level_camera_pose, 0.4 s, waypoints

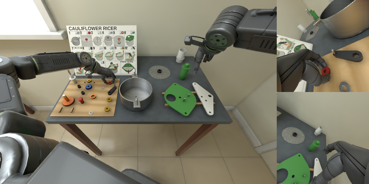R 243 278 391, 0 100 0, 40 0 92, 81, tips 13 -11 103, 20 89 104, 5 90 105, -9 34 56, -18 32 50. L -181 483 505, 0 100 0, -92 0 -39, 20, tips 13 -25 104, 20 -57 105, 5 -57 105, -8 -34 53, -18 -33 49. Base. Head 23 49. Camera 502, 0 75 66, 100 0 0
R561570348500600500540500592081t500500500i500500500m500500500r500500500l500500500 L455621376500600500408500461020t500500500i500500500m500500500r500500500l500500500 B500500500 E500500

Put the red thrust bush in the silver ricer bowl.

L457610375500600500408500461005t501490498i499506498m500506499r500500498l500500497
